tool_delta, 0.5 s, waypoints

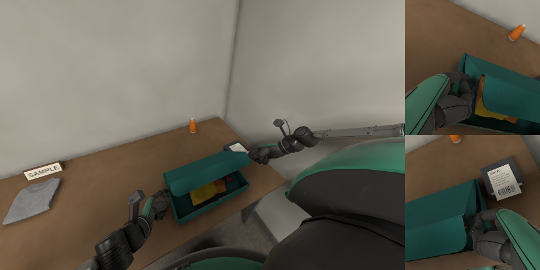R 212 479 351, -67 58 -46, -8 56 82, 0, tips 28 82 91, 28 111 122, 5 40 64, -10 38 59, -22 38 55. L -93 493 199, 74 55 38, 64 -40 -66, 0, tips 28 -84 88, 29 -113 120, 6 -40 64, -10 -38 59, -22 -38 55. Base. Head -26 41. Camera 688, 0 66 75, 100 0 0

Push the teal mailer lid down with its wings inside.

R476502517502500502500t500502496i501500499m500500501r500500500l500500500 L473503515499500499500t500500500i500503501m500501500r500500500l500500500 B500500500
